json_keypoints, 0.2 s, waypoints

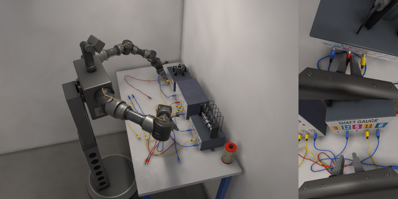R 492 -358 123, 54 0 -84, 0 -100 0, 26. L 744 296 51, 45 -9 -89, -20 -98 0, 13. Base. Camera -81 -1320 1413, 27 69 -67, 91 -40 -4
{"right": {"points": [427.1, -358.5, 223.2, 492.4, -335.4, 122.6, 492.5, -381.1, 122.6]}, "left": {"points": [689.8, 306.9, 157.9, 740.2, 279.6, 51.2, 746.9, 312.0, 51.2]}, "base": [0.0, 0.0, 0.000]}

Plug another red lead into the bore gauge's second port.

{"right": {"points": [427.2, -357.6, 223.0, 492.5, -334.4, 122.4, 492.7, -380.2, 122.4]}, "left": {"points": [690.4, 306.9, 158.2, 742.7, 285.1, 52.0, 746.8, 304.7, 51.9]}, "base": [-0.3, 0.0, 0.001]}
